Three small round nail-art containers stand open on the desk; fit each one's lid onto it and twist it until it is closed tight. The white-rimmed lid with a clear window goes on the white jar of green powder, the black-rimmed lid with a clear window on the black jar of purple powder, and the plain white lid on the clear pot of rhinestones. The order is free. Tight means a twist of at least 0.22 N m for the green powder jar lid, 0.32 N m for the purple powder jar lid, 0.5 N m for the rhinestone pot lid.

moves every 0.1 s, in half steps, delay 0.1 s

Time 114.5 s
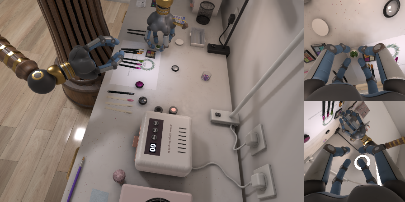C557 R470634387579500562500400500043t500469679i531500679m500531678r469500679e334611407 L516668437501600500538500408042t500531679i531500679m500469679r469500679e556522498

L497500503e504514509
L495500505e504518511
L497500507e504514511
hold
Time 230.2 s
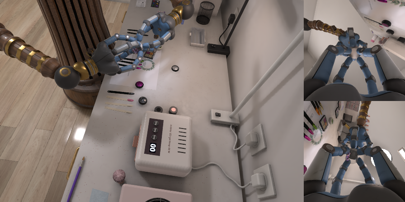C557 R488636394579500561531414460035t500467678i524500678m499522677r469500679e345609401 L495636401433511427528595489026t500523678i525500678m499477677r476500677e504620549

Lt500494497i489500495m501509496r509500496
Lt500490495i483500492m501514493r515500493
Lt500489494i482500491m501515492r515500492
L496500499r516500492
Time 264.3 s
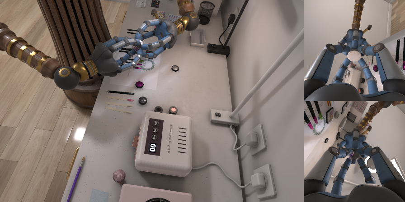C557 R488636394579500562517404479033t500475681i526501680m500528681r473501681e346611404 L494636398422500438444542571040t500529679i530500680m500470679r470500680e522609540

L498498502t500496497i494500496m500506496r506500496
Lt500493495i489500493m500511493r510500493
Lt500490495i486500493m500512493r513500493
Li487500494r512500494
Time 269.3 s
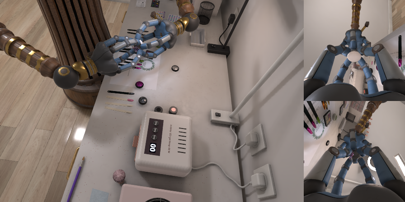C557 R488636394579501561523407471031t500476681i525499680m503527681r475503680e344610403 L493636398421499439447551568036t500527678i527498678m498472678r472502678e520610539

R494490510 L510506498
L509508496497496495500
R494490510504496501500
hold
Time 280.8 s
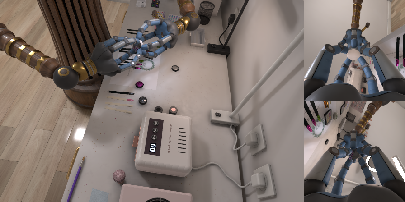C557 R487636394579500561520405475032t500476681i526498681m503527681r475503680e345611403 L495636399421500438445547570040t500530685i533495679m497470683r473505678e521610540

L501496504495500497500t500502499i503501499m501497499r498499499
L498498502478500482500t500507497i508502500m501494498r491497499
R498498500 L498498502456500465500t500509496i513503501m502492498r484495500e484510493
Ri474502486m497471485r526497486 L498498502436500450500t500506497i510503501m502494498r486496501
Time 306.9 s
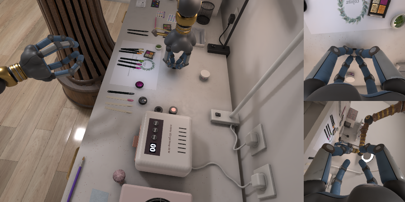C557 R433631380579500561525409468050t500465679i535500679m500535679r465500679e311605413 L534664403500600498442501582016t500518677i520501678m500482678r481500678e525600509

L476488493495474503500e491506498
L476486491495472503500
L471488490493468506500
L467490489493464506500
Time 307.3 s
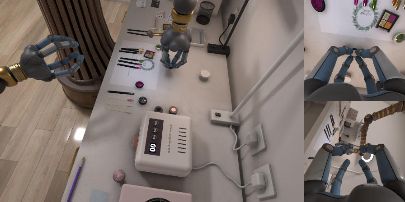C557 R433631380579500561525409468050t500465679i535500679m500535679r465500679e311605413 L528662401498600494426503568016t500518677i520501678m500482678r481500678e522602509

L467492489493464506500
L467494489493464508500
L469494488493464508500
L467494489493464508500
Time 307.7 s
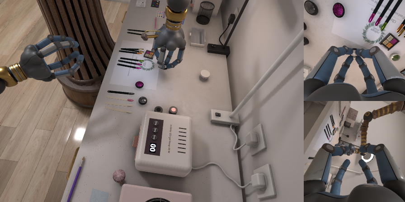C557 R433631380579500561525409468050t500465679i535500679m500535679r465500679e311605413 L521660398495599488410501544016t500518677i520501678m500482678r481500678e516607509

L467494489494464510500e479514496
L467496489494464510500
L467496489494466510500
L467496489496466509500
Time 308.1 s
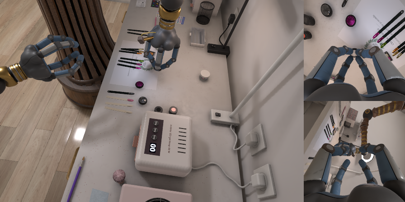C557 R433631380579500561525409468050t500465679i535500679m500535679r465500679e311605413 L513660394492598482402496518016t500518677i520501678m500482678r481500678e511611509

L469498488496464509500
L467500489494466511500
L469500490494468511500
L474500491496470509500
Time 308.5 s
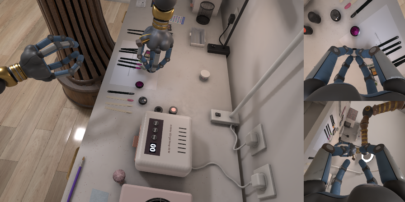C557 R433631380579500561525409468050t500465679i535500679m500535679r465500679e311605413 L506659391490597477401488492016t500518677i520501678m500482678r481500678e504614509

L478502492498474509500e487506499
L478502492498478509500
L483502496497482507500
L485504497497486505500
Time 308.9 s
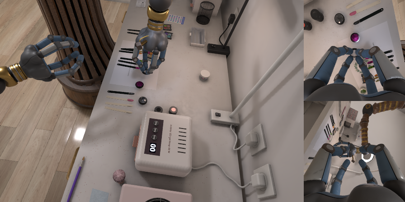C557 R433631380579500561525409468050t500465679i535500679m500535679r465500679e311605413 L501660389489596473406481473016t500518677i520501678m500482678r481500678e500617509

L491506498497490505500
L496506501498494502500
L498502502
hold
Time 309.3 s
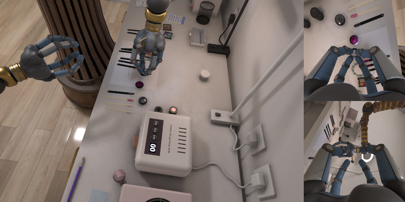C557 R433631380579500561525409468050t500465679i535500679m500535679r465500679e311605413 L499661388488595471408479467016t500518677i520501678m500482678r481500678e497618509

hold
L496498493
L490498484
L489504480
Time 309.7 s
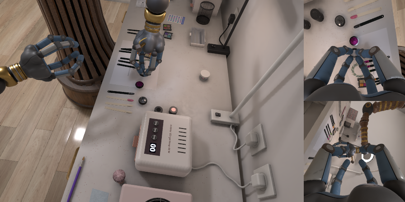C557 R433631380579500561525409468050t500465679i535500679m500535679r465500679e311605413 L498661386488595471408479467016t500518677i520501678m500482678r481500678e497618509

L490510482
L490512482
L492512481
L495510485
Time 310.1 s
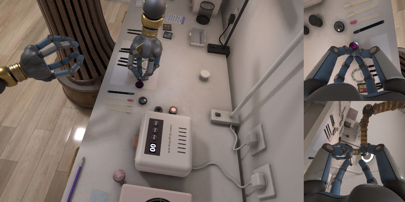C557 R433631380579500561525409468050t500465679i535500679m500535679r465500679e311605413 L496664381488595472408479467016t500518677i520501678m500482678r481500678e498616505

L494508491
L497506495
L497502497
L497498495
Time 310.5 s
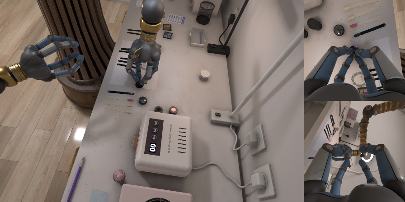C557 R433631380579500561525409468050t500465679i535500679m500535679r465500679e311605413 L495666379488595472408479467016t500518677i520501678m500482678r481500678e498615502

L495498495502500500500
L495498495511500496500
L496498493521500491500
L496498491524500489500e520452430
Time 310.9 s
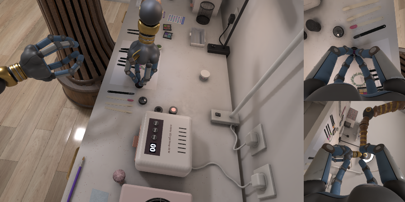C557 R433631380579500561525409468050t500465679i535500679m500535679r465500679e311605413 L494666377490597477408483466016t500518677i520501678m500482678r481500678e499613499

L496498493526500488500
L497496495526500488500
L497496495520500489500
L498498498511500494500
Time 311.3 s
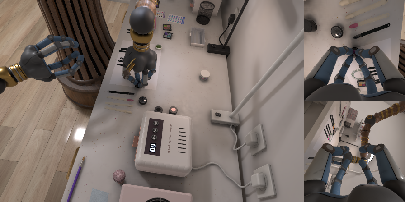C557 R433631379579500562525409468050t500465679i535500679m500535679r465500679e311605413 L494666376499600496407498464016t500518677i520501678m500482678r481500678e501603484

L500500502
L503502503
L501504504
L500506502
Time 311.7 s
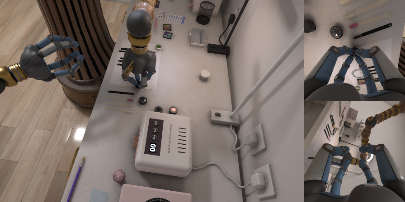C557 R433631380579500561525409468050t500465679i535500679m500535679r465500679e310605413 L494667376501600500407501464016t500518677i520501678m500482678r482500678e500601480

L500506502t500497499i493499497m500506497r507500497
Lt500496498i492499496m500507496r508500496
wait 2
L498512502t500495497i490500495m500509495r510500494
L498520502500506500500
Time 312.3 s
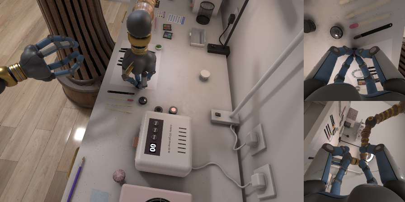C557 R433631380579500561525409468050t500465679i535500679m500535679r465500679e311605413 L494667376501600499407501464016t500518677i520500678m500482678r481500678e500601480

L500526502500542500500
L500528502502582500500m500510495e517486494
L501528504502598500500e523482493
L501528504502602502500e522482495
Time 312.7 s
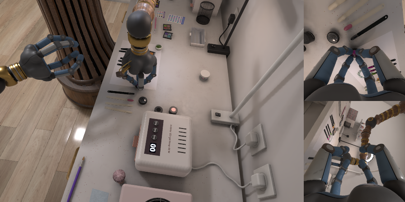C557 R433631380579500561525409468050t500465679i535500679m500535679r465500679e311605413 L494668375501600499400501495017t500518677i520500678m500482677r481500677e502599480

L499528504502602502500e517482494
L499528504502602500500e517482494
L499528504502602500500e517482492
L499528504502602500500e515484493
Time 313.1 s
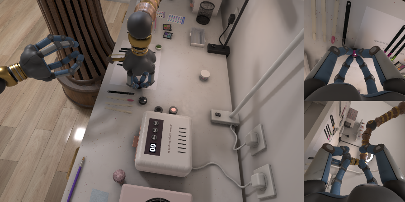C557 R433631380579500561525409468050t500465679i535500679m500535679r465500679e311605412 L494668375500600499424501565017t500518677i520501678m500482677r481500677e508594478

L499528506502602500500e513482493
L499528506502602500500e513482493
L499528506502602498500e510482492
L497528507500602498500e512482491
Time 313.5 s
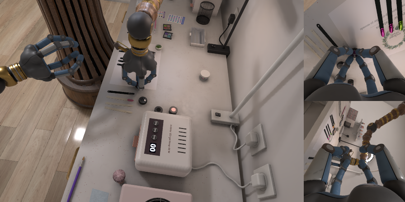C557 R433631380579500561525409468050t500465679i535500679m500535679r465500679e311605412 L493668374500600500491500600017t500519677i520501677m500482677r481500677e513589477

L499528506500602500500
L499528506502602500500
L499528506502602498500
L497528507500602498500
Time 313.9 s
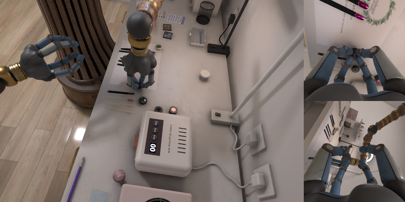C557 R433631380579500561525409468050t500465679i535500679m500535679r465500679e311605412 L493668374500600500563500577017t500518677i520501677m500482677r481500677e517583475

L499526506500602500500e512474489
L499526506502600500500e513466485
L499528506500598500500e508478488
L499528506500596500500e503488493
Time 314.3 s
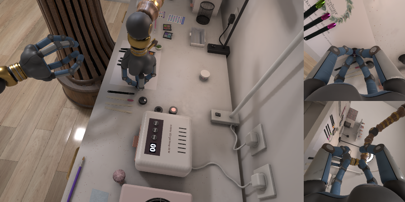C557 R433631380579500561525409468050t500465679i535500679m500535679r465500679e311605412 L493668375500600500599500512017t500519677i520501677m500482677r481500677e521576473

L499526506500596500500e500490492
L499526506500598500500e500490492
L500526508500598500500e501490496
L499522506500572500500
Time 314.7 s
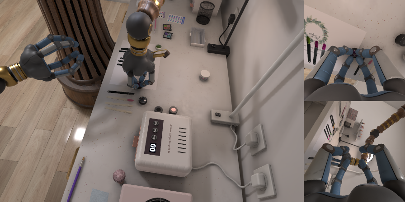C557 R433631380579500561525409468050t500465679i535500679m500535679r465500679e311605412 L493668375500600500582500443017t500518677i520501677m500482677r481500677e523571471

L499516506500532500500
L499510506500508500500
L499506506
L499502506
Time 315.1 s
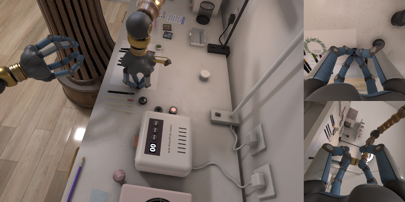C557 R433631379579500561525409468050t500465679i535500679m500535679r465500679e311605413 L493668375500600500560500420017t500519677i520501678m500482677r481501677e524570471

L499500506
hold
hold
hold
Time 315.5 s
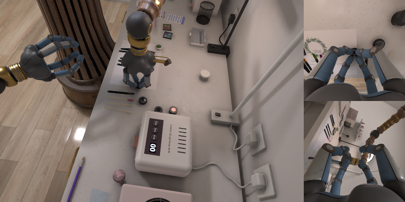C557 R433631380579500561525409468050t500465679i535500679m500535679r465500679e310605413 L493668375500600500559500420017t500518677i520501678m500482677r481500678e524570471

L499500504
L499498504
L499496504
L500492502
L500488502m500508495r510500495
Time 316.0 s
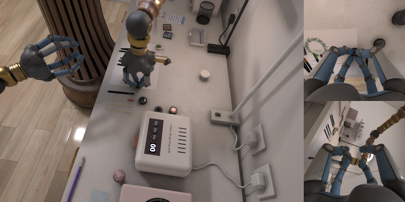C557 R433631380579500561525409468050t500465679i535500679m500535679r465500679e310605413 L493667376500600500559500420016t500518677i520501678m500483677r481500677e525569472

L500486502
L500488502
hold
Lt500496498i492499496m500506497r508500496
